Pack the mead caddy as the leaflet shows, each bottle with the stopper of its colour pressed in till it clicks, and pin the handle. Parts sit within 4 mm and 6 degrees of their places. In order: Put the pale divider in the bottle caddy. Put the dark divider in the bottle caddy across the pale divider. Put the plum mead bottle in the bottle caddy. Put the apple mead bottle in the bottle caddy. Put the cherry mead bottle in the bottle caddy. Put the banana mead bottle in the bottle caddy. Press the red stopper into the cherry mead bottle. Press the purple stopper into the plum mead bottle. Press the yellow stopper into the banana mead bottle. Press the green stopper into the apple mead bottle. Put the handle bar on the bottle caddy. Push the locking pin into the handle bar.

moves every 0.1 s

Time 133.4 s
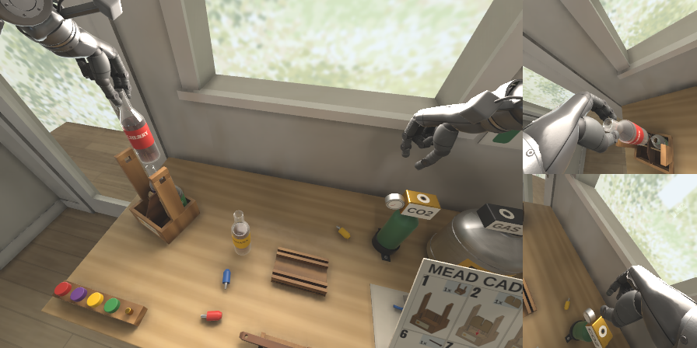C546 R577574332500600500474500597011t515529624i515565626m506544574r490540566l478539560e636551256 L425558359499600500511500401016t515469624i524438625m506438625r490458556l478458551e380538278 E495546

L481537464
L483535466500499500500
L485532470500499500500
L493528478
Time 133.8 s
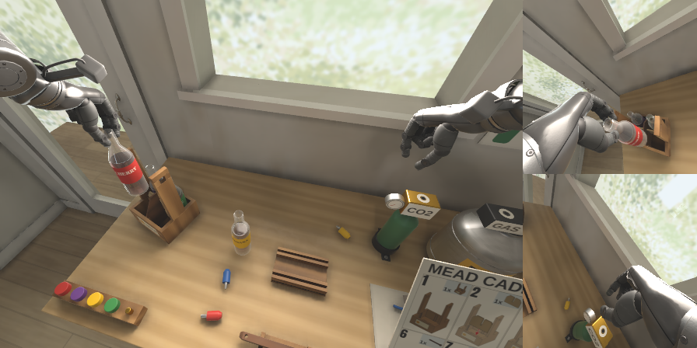C546 R577574333500600500474500597011t515529624i515565626m506544574r490540566l478539560e636551256 L419572347499600500513500401016t515469624i524438625m506438625r490458556l478458551e370547264 E495546

L502526488
L510522497
L514515505
L513508507e505499511
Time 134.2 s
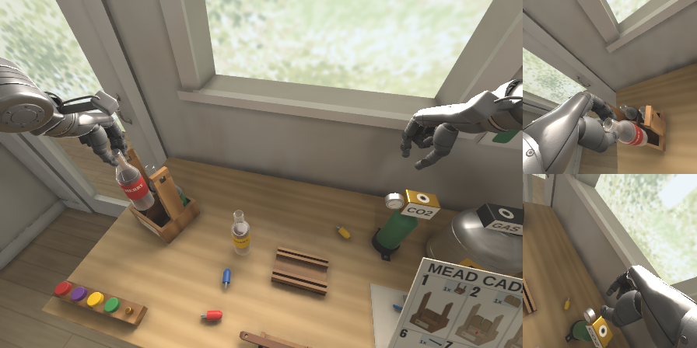C546 R577574333500600500474500597011t515529624i515565626m506544574r490540566l478539560e636551257 L420583344499600500513500401016t515469624i524438625m506438625r490458556l478458551e370550263 E495546

L510504506e505497510
L506500503
L503498501
hold
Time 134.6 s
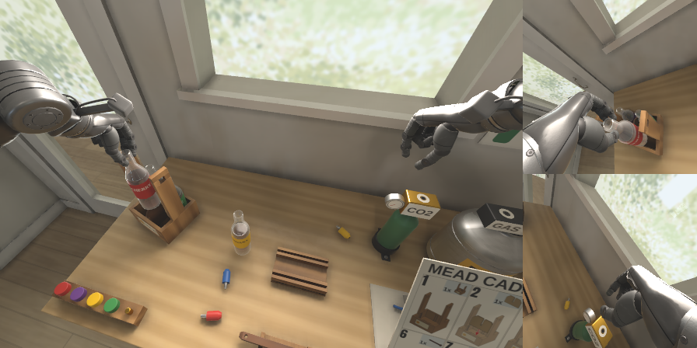C546 R577574332500600500474500597011t515529624i515565626m506544574r490540566l478539560e636551256 L423584345499600500513500401016t515469624i524438625m506438625r490458556l478458551e371549266 E495546

hold
hold
hold
hold
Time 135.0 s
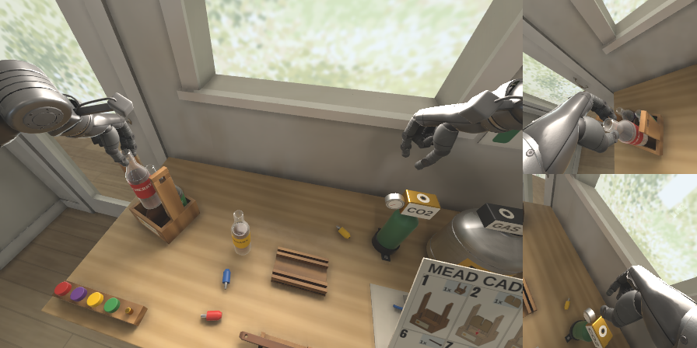C546 R577574333500600500474500597011t515529624i515565626m506544574r490540566l478539560e636551256 L423584345499600500513500401016t515469624i524438625m506438625r490458556l478458551e371549266 E495546

hold
hold
hold
L500498500
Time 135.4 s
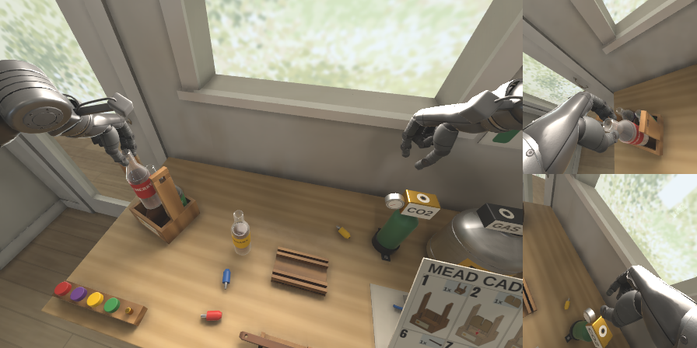C546 R577574332500600500474500597011t515529624i515565626m506544574r490540566l478539560e636551256 L423584345499600500513500401016t515469624i524438625m506438625r490458556l478458551e371549266 E495546

hold
L501499499
hold
L500498499
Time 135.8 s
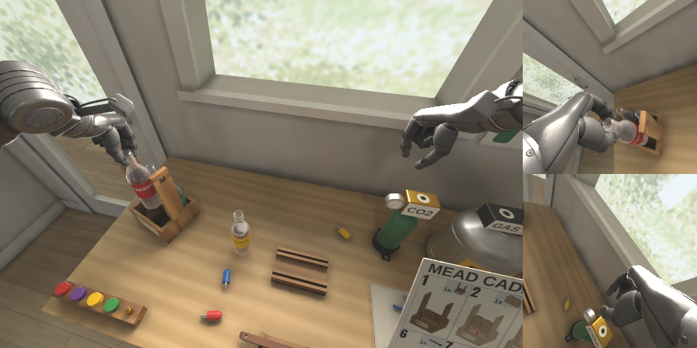C546 R577574332500600500474500597011t515529624i515565626m506544574r490540566l478539560e636551256 L423585345499600500513500401016t515469624i524438625m506438625r490458556l478458551e371549266 E495546

hold
L501502499
L503510498500500499500
L504518498
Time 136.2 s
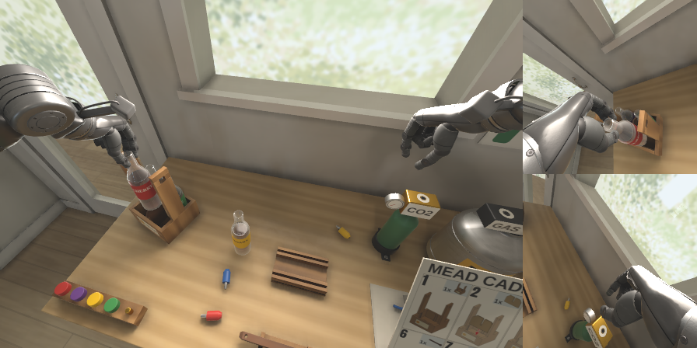C546 R577574333500600500474500597011t515529624i515565626m506544574r490540566l478539560e636551256 L424587345500600500513500401016t515469624i524438625m506438625r490458556l478458551e371550266 E495546

L502523498
L501525498
L500526499
L500526499
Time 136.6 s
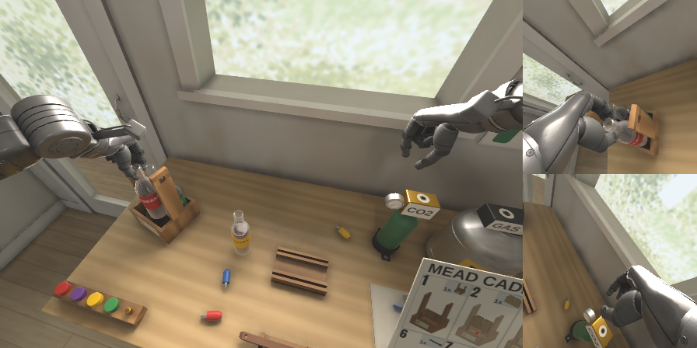C546 R577574332500600500474500597011t515529624i515565626m506544574r490540566l478539560e636551256 L425597345500600499513499401016t515469624i524438625m506438625r490458556l478458551e371554265 E495546

L500526499
L500527499
L500527499e499507498
L500524499e500505500
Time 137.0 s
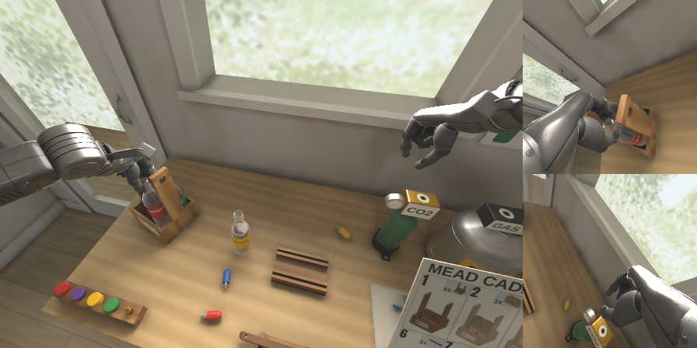C546 R577574333500600500474500597011t515529624i515565626m506544574r490540566l478539560e636551256 L425609345500600499513499401016t515469624i524438625m506438625r490458556l478458551e371558265 E495546

L500518499
L500511499
hold
hold
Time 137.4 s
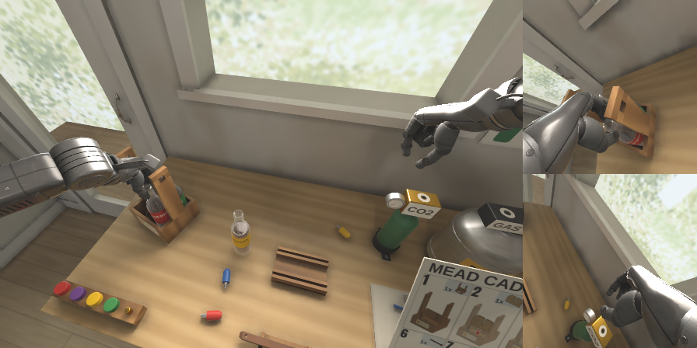C546 R577573332500600500474500597011t515529624i515565626m506544574r490540566l478539560e636551257 L425614345500600500513500401016t515469624i524438625m506438625r490458556l478458551e371559265 E495546

hold
L499500500
L499503500
L499505500
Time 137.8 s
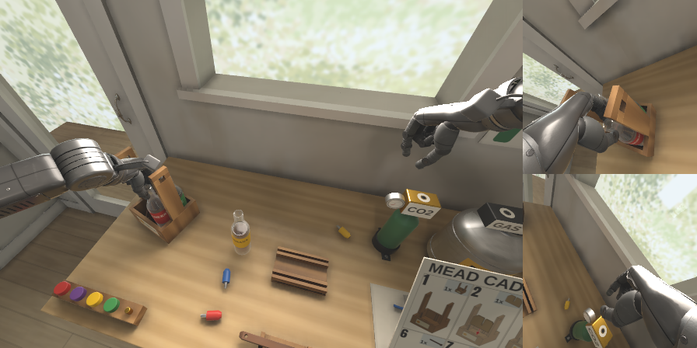C546 R577573332500600500474500597011t515529624i515565626m506544574r490540566l478539560e636551257 L424615345500600500513500401016t515469624i524438625m506438625r490458556l478458551e371559265 E495546

L499504500
L499504499
L500503499
hold
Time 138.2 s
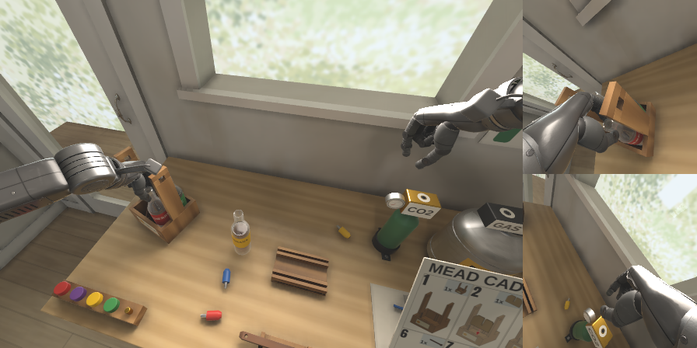C546 R577573332500600500474500597011t515529624i515565626m506544574r490540566l478539560e636551257 L424617345500600500513499401016t515469624i524438625m506438625r490458556l478458551e371560265 E495546

hold
hold
L500500499t500490497i499505498m500504498
Lt500499500i500501500m500501500
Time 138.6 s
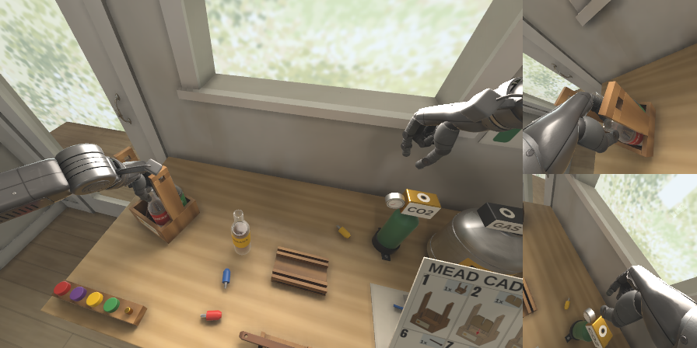C546 R577573332500600500474500597011t515529624i515565626m506544574r490540566l478539560e636551257 L424618345500600500513500401017t515469624i524438625m506438625r490458556l478458551e371560265 E495546

Lt500501500i500499500m500499500
Lt500501500i500498500m500498500
Lt500501500i500498500m500498500
Lt500502500i500497500m500497500
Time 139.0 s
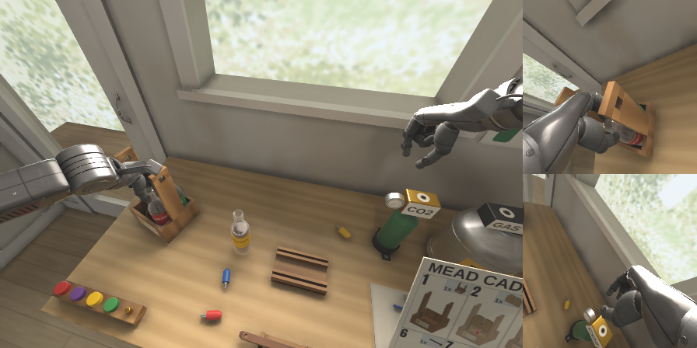C546 R577573332500600500474500597011t515529624i515565626m506544574r490540566l478539560e636551257 L424618345500600500513500401021t515472624i524436625m506436625r490458556l478458551e371560266 E495546

Lt500505500i500495500m500495500r500500503l501502502
L499499500r500501504l500501503
Lr500503504l501502506
Lr500501505l500501504
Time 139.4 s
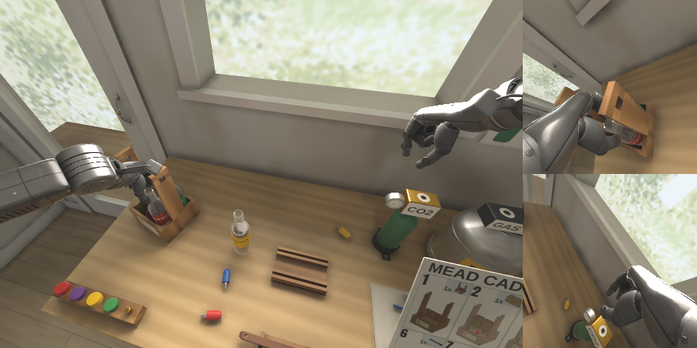C546 R577573332500600500474500597011t515529624i515565626m506544574r490540566l478539560e636551257 L424618345500600500513500401030t515476624i524431625m506431625r490459559l478459553e371560265 E495546

L500492499t500501500i500498500m500498500r500500504
L500479499r500499503l500500502
L499463500t500505500i500495500m500494500r500500502
L500451500t500507500i500494500m500493500r500500502l500500502
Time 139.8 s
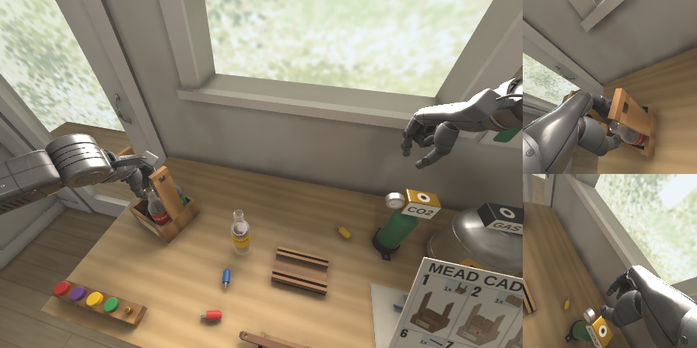C546 R577573332500600500474500597011t515529624i515565626m506544574r490540566l478539560e636551257 L424610345500600500513500401035t514478624i524428625m506428625r490459564l478460558e370558265 E495546

L500444499500501500500
L502441498501502501500e500478502
L506445495501505501500l501501501e502479502
L515453491501511501500e501481501
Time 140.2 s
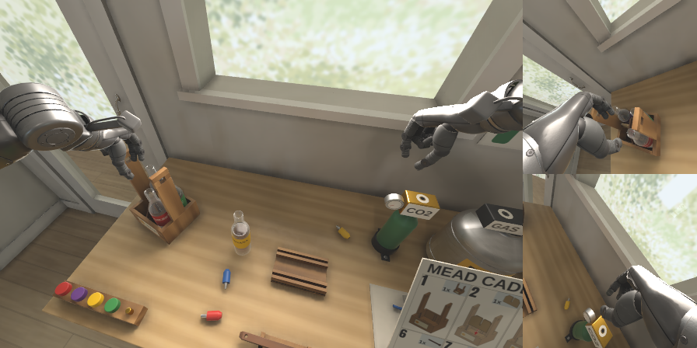C546 R577574333500600500474500597011t515529624i515565626m506544574r490540566l478539560e636551257 L425588345499600501510501401046t514484624i524423625m506422625r490459566l478461559e371551265 E495546

L521470486501517502500e501489500
L524483484502520503500e499495498
L525494484502520503500
L525499484502520502500
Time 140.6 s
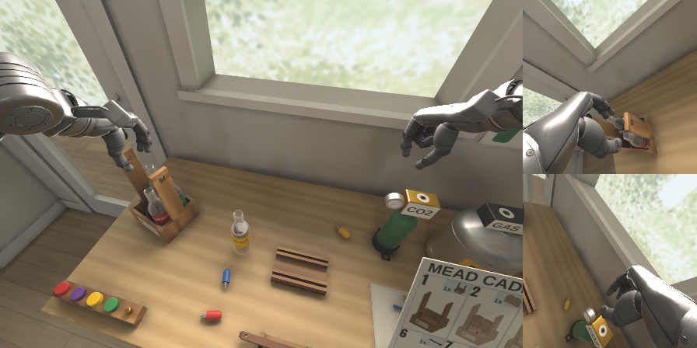C546 R577574332500600500474500597011t515529624i515565626m506544574r490540566l478539560e636551257 L433579339497600504488503401046t514484624i524423625m506422625r490459566l479461560e371547265 E495546

L525500484502520502500
L524500483502520502500
L525499483502520502500
L525500483502520502500
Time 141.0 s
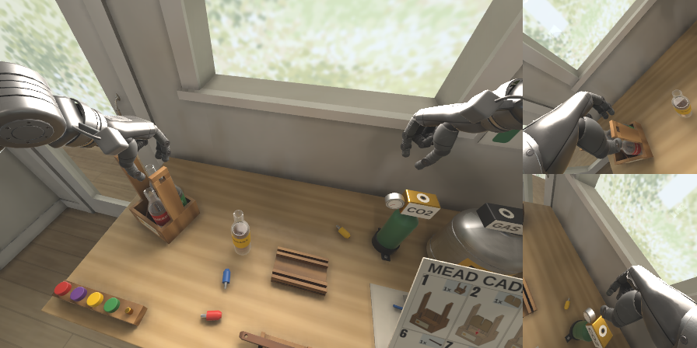C546 R577574333500600500474500597011t515529624i515565626m506544574r490540566l478539560e636551257 L445579332494599509457505410046t514484624i524423625m506422625r490459566l479461560e371548266 E495546

L525500484502520502500
L524500484502520502500
L524500484502520502500
L525500484503521502500
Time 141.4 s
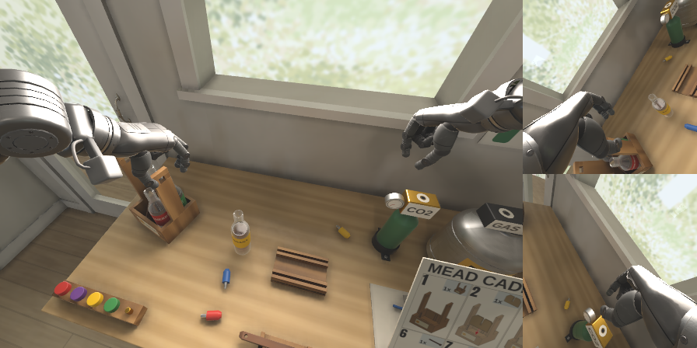C546 R577574333500600500474500597011t515529624i515565626m506544574r490540566l478539560e636551257 L454579327494599513436506424046t514484624i524423625m506422625r490459566l479461560e372548268 E495546

L525502486502521503500
L524505489502520503500e507500513
L524510493502520502500e509500514
L524515497502520502500
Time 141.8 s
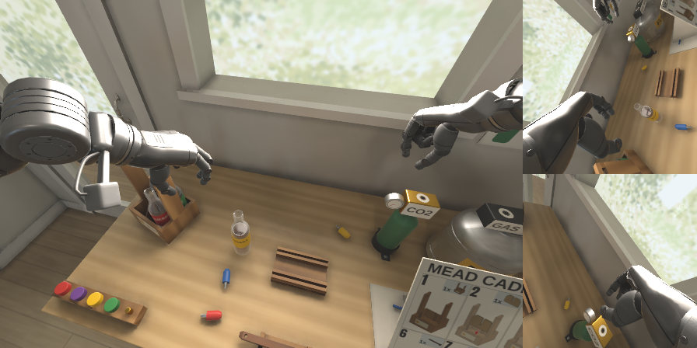C546 R577574333500600500474500597011t515529624i515565626m506544574r490540566l478539560e636551257 L466582321495598518414505449046t514484624i524423625m506422625r490459566l479461560e375548273 E495546

L524520501502520502500
L524524505502520502500
L524528508502520502500
L524531511503520502500
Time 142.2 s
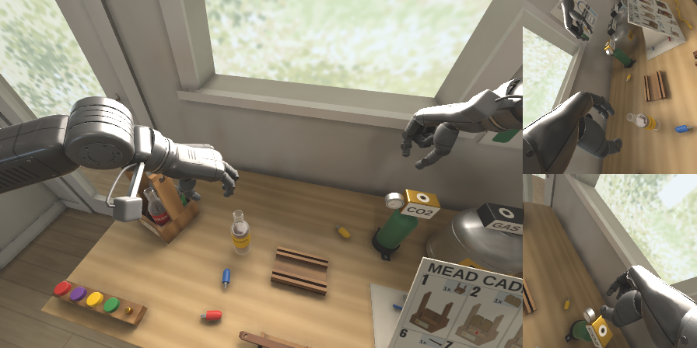C546 R577574333500600500474500597011t515529624i515565626m506544574r490540566l478539560e636551257 L476591323497597522403503475046t514484624i524423625m506422625r490459566l479461560e381553282 E495546

L523534512503519502500
L521536512502518502500
L516534508502514501500
L508527504
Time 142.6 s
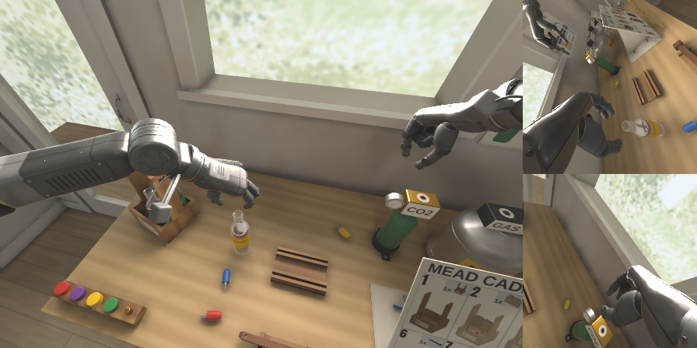C546 R577574332500600500474500597011t515529624i515565626m506544574r490540566l478539560e635551256 L485605328500597525400500500046t514484624i524423625m506422625r490459566l479461560e388561290 E495546

L501518500501502500500
L498508499
hold
hold
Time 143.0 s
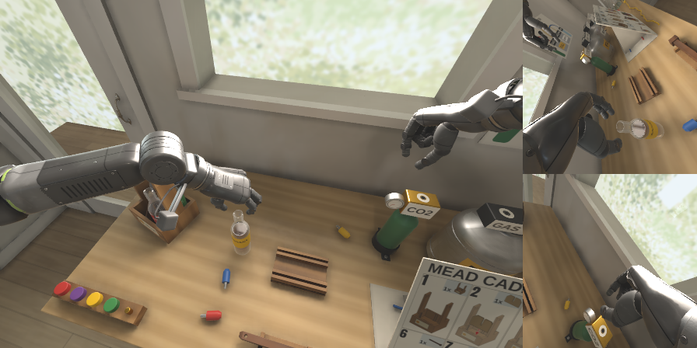C546 R577574332500600500474500597011t515529624i515565626m506544574r490540566l478539560e636551257 L486610328501597526400500502046t514484624i524423625m506422625r490459566l479461560e389564290 E495546

hold
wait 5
L498499500
hold
hold
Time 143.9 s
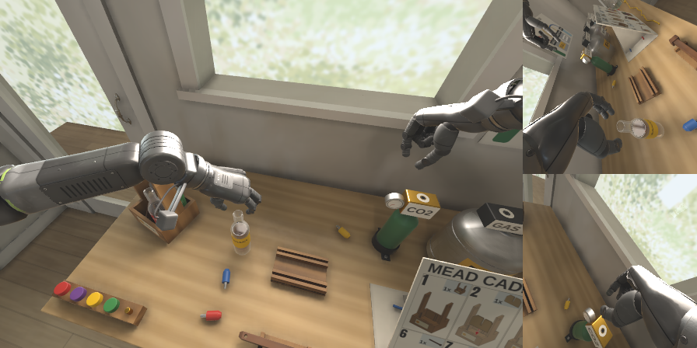C546 R577574332500600500474500597011t515529624i515565626m506544574r490540566l478539560e636551257 L485610328501597526400500502046t514484624i524423625m506422625r490459566l479461560e389564290 E495546

hold
L499511500e501502500
L500523500500501500500t501497500i500502500m500503500
L500526499t501494500i500503500l500500499
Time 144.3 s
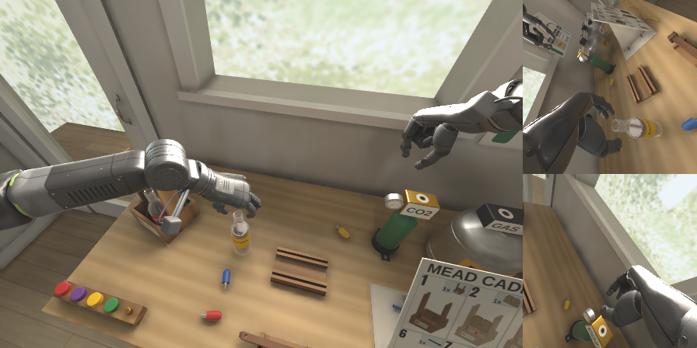C546 R577574333500600500474500597011t515529624i515565626m506544574r490540566l478539560e636551257 L485615329501597526400500502045t515483624i524423625m506423625r490459566l479461560e389565290 E495546

L499521499t500498500i500502500l500499500
L499511499500500500500t500495499i500503499m500503499l500500499
Lt500501500i500499500m501500500l500500501
Li500499500l501500500
Lt500500501i500502501m500502501l501500500
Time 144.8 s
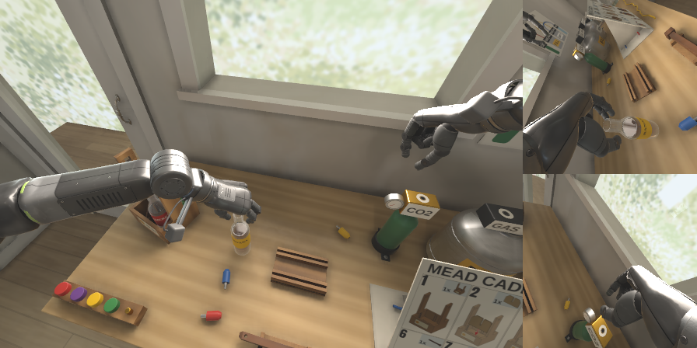C546 R577574333500600500474500597011t515529624i515565626m506544574r490540566l478539560e636551256 L486621329500597526400500502038t515479624i524426625m506426625r490459566l479461560e390568289 E495546

Lt500493500i500508500m500508500
Lt500488500i500512500m500512500
Lt500496500i500504500m500503500
Lt500494499i499503499m500503499l500500499
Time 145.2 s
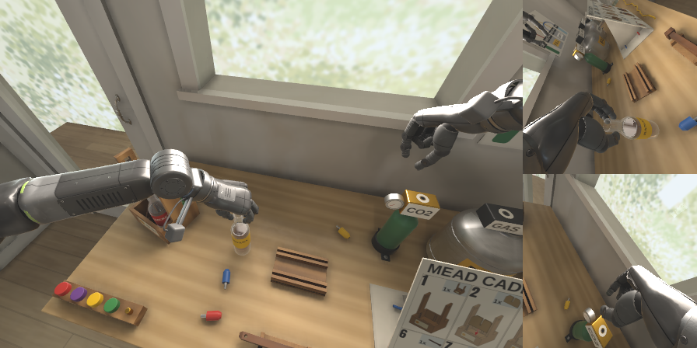C546 R577574333500600500474500597011t515529624i515565626m506544574r490540566l478539560e636551256 L486621329500597526400500502022t515472625i524435626m507435626r490459566l479461559e390568289 E495546

Lt501487496i499507498m499506497r500500497l500500498
Lt502479493i499511497m499511496l500500497
Li499511497r500500497
Li498511497r500500497l501500497
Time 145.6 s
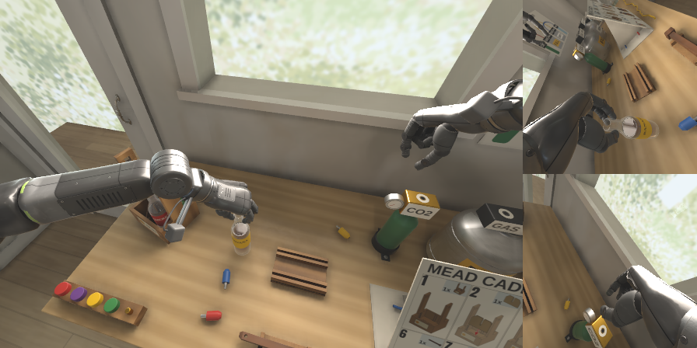C546 R577574333500600500474500597011t515529624i515565626m506544574r490540566l478539560e636551256 L486621329500597526400500502017t515469623i524435625m506438624r490459563l479461557e390568289 E495546

Lt501485495i498510497m500505498r500500497
Lt501488497i499508498m500504499r500500497l501499498
Lr500500497l500500498
Ll500500498
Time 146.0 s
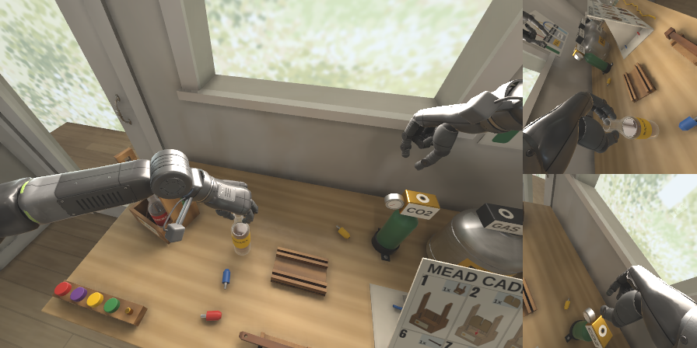C546 R577574333500600500474500597011t515529624i515565626m506544574r490540566l478539560e636551256 L486621329501597526400500502017t515469624i524436625m506438624r490460559l479460554e390568289 E495546

Lr500499498l500499498
L499491500
L498476500
L495459501t501486496r499499499l500499499
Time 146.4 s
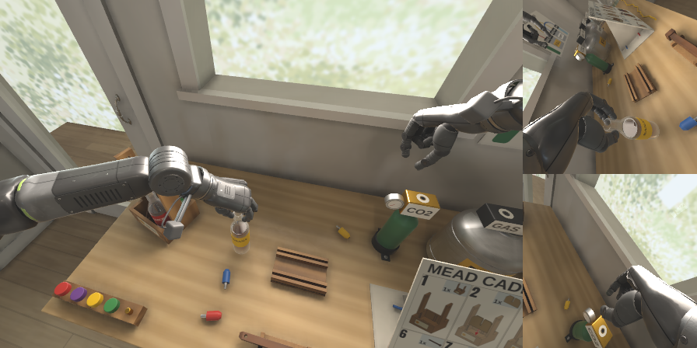C546 R577574332500600500474500597011t515529624i515565626m506544574r490540566l478539560e636551256 L486619329500597526400500502017t515469624i524436625m506438625r491459557l479459552e390567290 E495546

L489447500t502484495i498510497m500506497
L484443501t502482494i498511497m500507497r499499499
L482443501r500499499l500499500e490472493
L481443502t502480493i498513496m500508497e493472494
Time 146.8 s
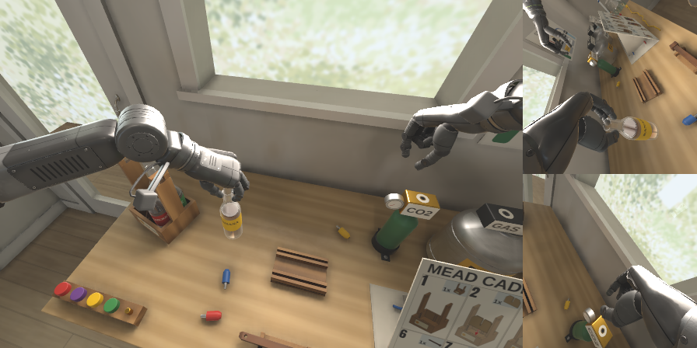C546 R577574332500600500474500597011t515529624i515565626m506544574r490540566l478539560e636551256 L481599329501597526400500503017t515469624i524436625m506438624r490458556l478459551e386557287 E495546

L481442503e494473493
L480443503e496475494
L480443502500501500500e496478494
L480443502e498478495
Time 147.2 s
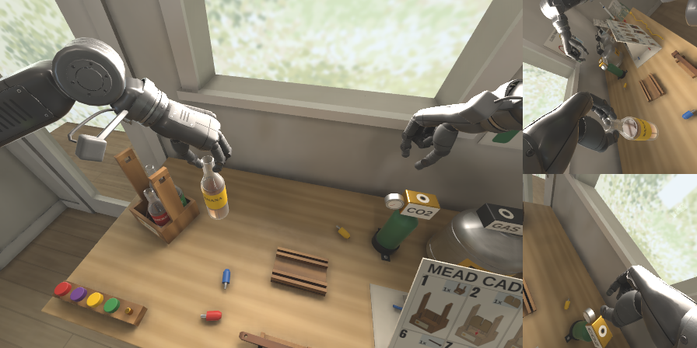C546 R577574333500600500474500597011t515529624i515565626m506544574r490540566l478539560e636551256 L473573331501597526400500503017t515469624i524436625m506438625r490457556l478458551e384547285 E495546

L478444502e500478496
L473447503e498482494
L466451505e497483492
L458460506500501500500e494487489
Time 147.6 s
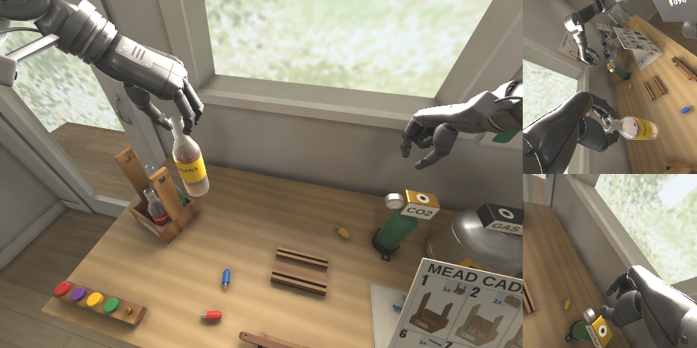C546 R577574332500600500474500597011t515529624i515565626m506544574r490540566l478539560e636551256 L462552333501597526400500504017t515469624i524436625m506438625r490457556l478458551e383539282 E495546

L451470507
L446480508
L443489509499501501500
L441495509
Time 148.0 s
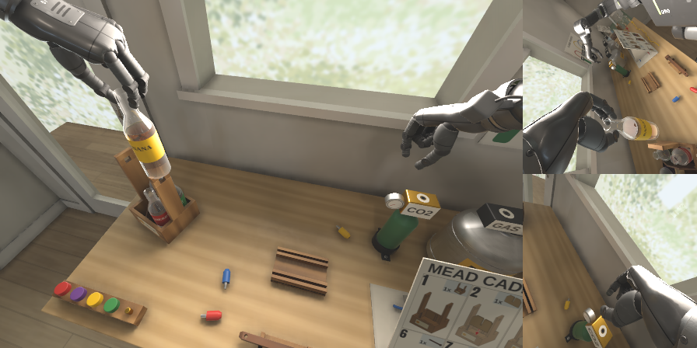C546 R577574333500600500474500597011t515529624i515565626m506544574r490540566l478539560e636551257 L441543336502597526400500505017t515469624i524436625m506438625r490457556l478458551e379538277 E495546

L442498508500501501500e491503488
L443503508e491503487
L445510508500501500500e492505488
L454524507
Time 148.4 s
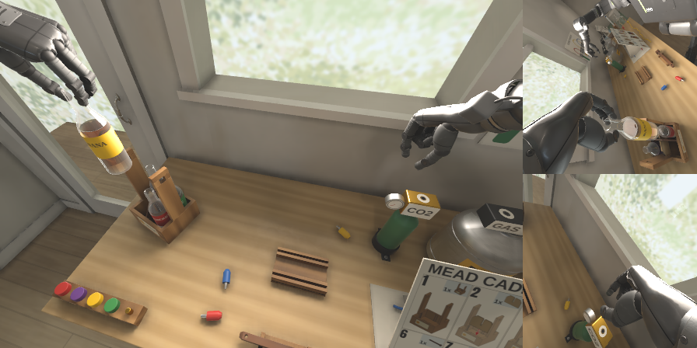C546 R577574333500600500474500597011t515529624i515565626m506544574r490540566l478539560e636551256 L418545340502597526400501506017t515469624i524436625m506438625r490457556l478458551e375540272 E495546

L469538504
L483549502
L494552500
L499549500
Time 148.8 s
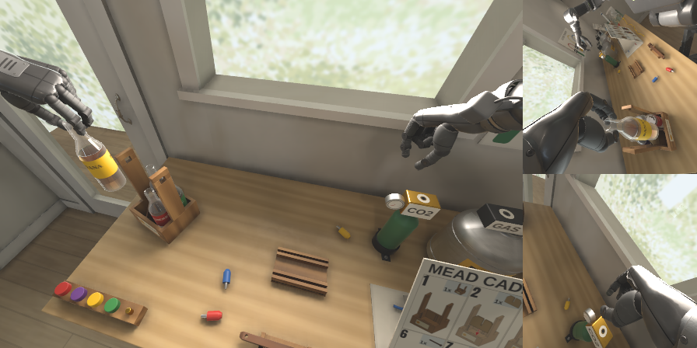C546 R577574332500600500474500597011t515529624i515565626m506544574r490540566l478539560e636551256 L409564342502597525400500507017t515469624i524436625m506438625r490457556l478458551e372549267 E495546

L502544503e495515491
L502536508e499508499
L503528514
L504519517
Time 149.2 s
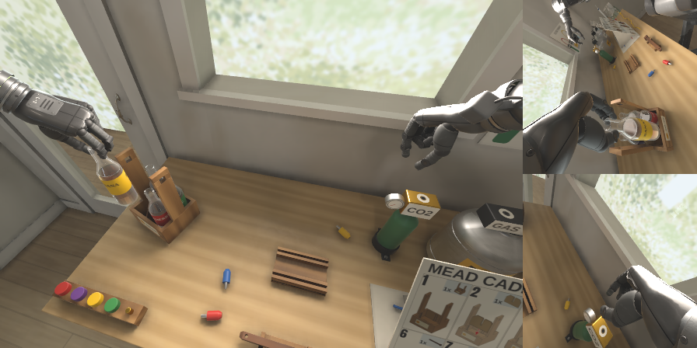C546 R577574333500600500474500597011t515529624i515565626m506544574r490540566l478539560e636551257 L409580345502597525400500507017t515469624i524436625m506438625r490457556l478458551e371553266 E495546

L504513518
L503507515
L502503510
L501500505t504481493i497513495
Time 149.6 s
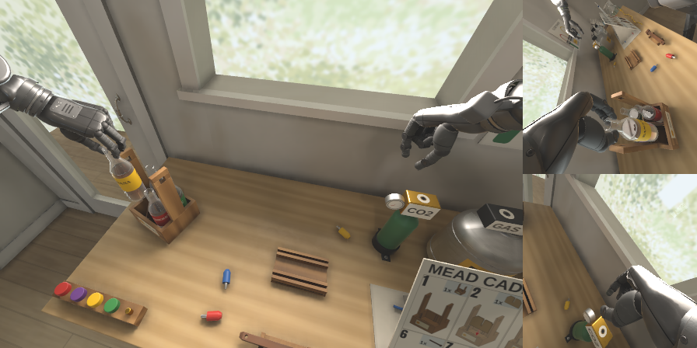C546 R577574332500600500474500597011t515529624i515565626m506544574r490540566l478539560e636551256 L411585351502597525400500507017t515469624i524436625m506438625r490457556l478458551e374555271 E495546

hold
hold
L500497499
hold
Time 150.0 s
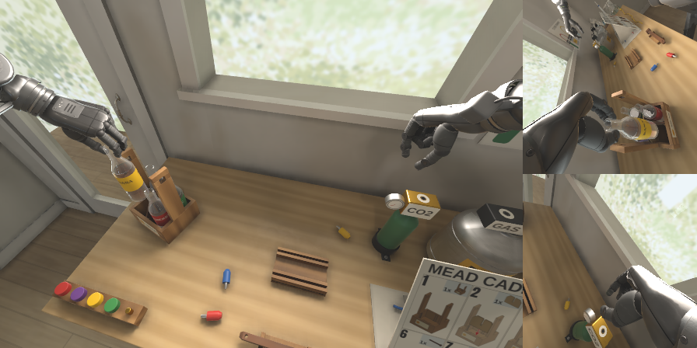C546 R577574332500600500474500597011t515529624i515565626m506544574r490540566l478539560e636551256 L411585352502597525400500507017t516469624i524436625m506439625r490457556l478458551e374555272 E495546

hold
Lt501480494
hold
hold
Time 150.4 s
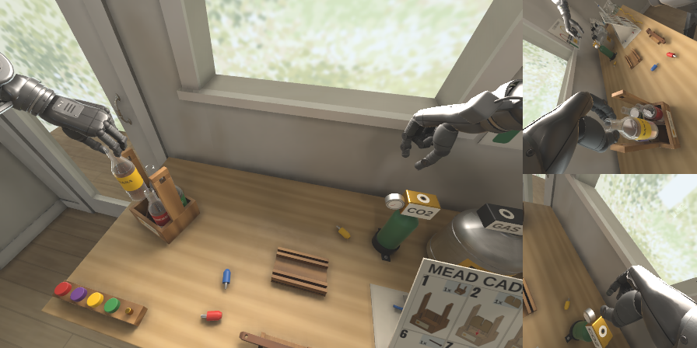C546 R577574332500600500474500597011t515529624i515565626m506544574r490540566l478539560e636551256 L411585352502597526400500507017t516469624i524436625m506439625r490457556l478458551e374555272 E495546

hold
hold
hold
L502498498
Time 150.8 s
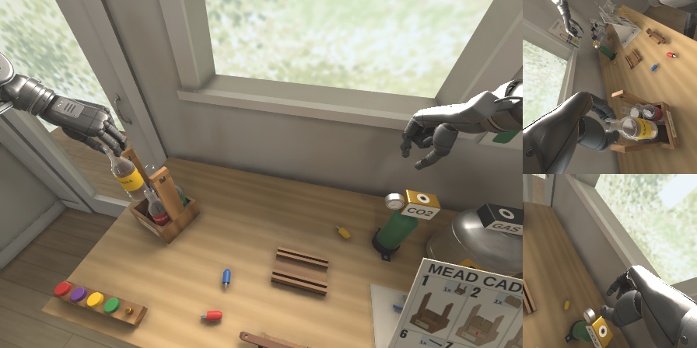C546 R577574332500600500474500597011t515529624i515565626m506544574r490540566l478539560e636551256 L411585352502597526400500507017t515469624i524436625m506439625r490457556l478458551e374555272 E495546

hold
hold
L500497499
hold
